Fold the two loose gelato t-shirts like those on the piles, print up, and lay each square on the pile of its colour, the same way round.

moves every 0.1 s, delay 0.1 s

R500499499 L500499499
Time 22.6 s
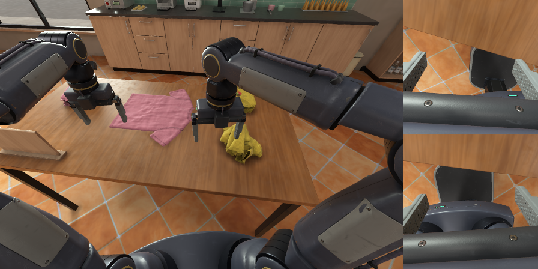C547 R511593333500600500600500509110e566534277 L420595353500600500600500509110e421539274 E495548

R501500499 L500500499
hold
Re500494500 L501500499e500494500
Re500489501 Le499490500
R500500499e500487501 Le499487500
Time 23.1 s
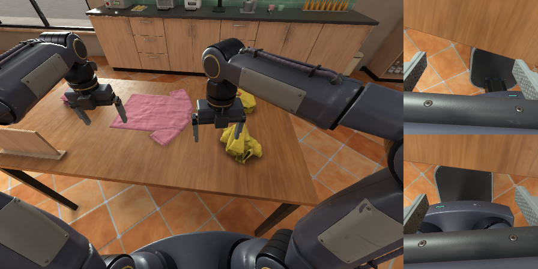C547 R512594333500600500600500509110e566534276 L420596353500600500600500509110e421539275 E495548

Re500486502 Le499487501
Re499484502 Le499484501
Re499481502 Le499482502
Re499480503 Le499481502
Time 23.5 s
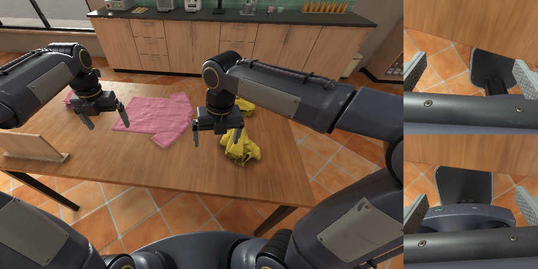C547 R511601333500600500600500509110e566533277 L420603353500600500600500509110e420538275 E495548

Re499479504 Le499480503
Re498479504 Le499480503
Re498479504 Le499480504
Re497480505 Le499481504
